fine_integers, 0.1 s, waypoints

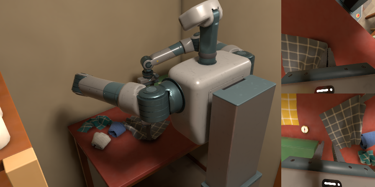R 618 -116 131, 0 1 -100, 10 100 0, 33. L 406 46 37, 0 0 -100, -71 71 0, 2. Base. Camera -520 660 980, 73 -46 -50, -56 -82 -7
61774,-11553,13132,-1507,-31343,-79,3340,40635,4634,3713,-11972,29022,-15,193,0,0,0

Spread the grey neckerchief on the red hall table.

61079,-11683,12632,-1539,-31329,-65,3340,40675,4677,3673,-12009,29024,22,0,1,10,-6
